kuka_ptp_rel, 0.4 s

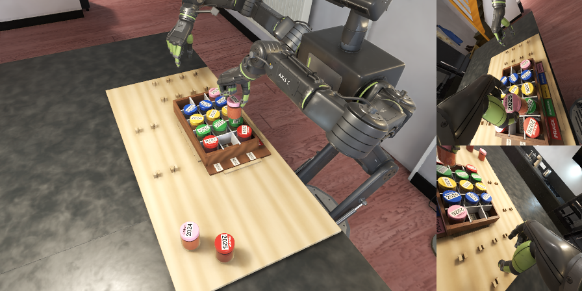R joints 136 84 -117 104 109 -72 -16, 426 -387 147, 0 0 -100, 81 58 0, 35, tips 15 12 124, 15 81 125, 6 44 74, -10 40 66, -21 39 60. L joints 115 26 -89 111 101 -59 24, 377 -51 173, 0 1 -100, -42 91 1, 26, tips 15 -19 124, 15 -74 125, 7 -45 63, -10 -42 56, -22 -42 51. Torso joints 374. Base. Camera 741 654 759, -29 -65 -70, -92 40 0

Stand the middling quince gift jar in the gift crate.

R: PTP_REL {A1 -0.01, A2 0.01, A3 -0.02, A4 0.16, A5 -0.09, A6 0.07, A7 0.13}
L: PTP_REL {A1 2.63, A2 -18.13, A3 -3.44, A4 -14.66, A5 -5.94, A6 0.44, A7 15.12}
L: GRIP(10.4)
